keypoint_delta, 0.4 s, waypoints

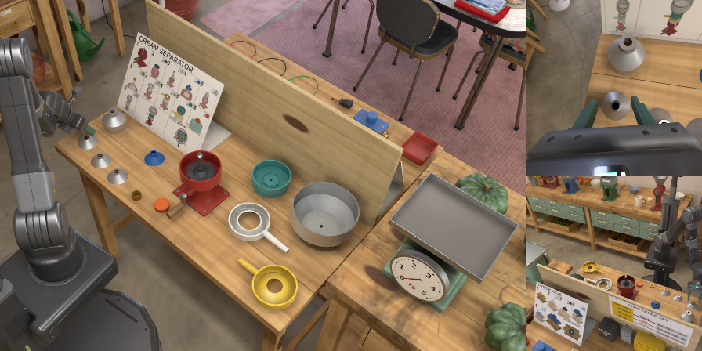R -551 1354 1329, 22 88 43, 89 0 -45, 60. Base. Camera 1423, 4 76 64, 100 -6 0

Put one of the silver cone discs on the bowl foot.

R501521499514499493483500508 B500500500
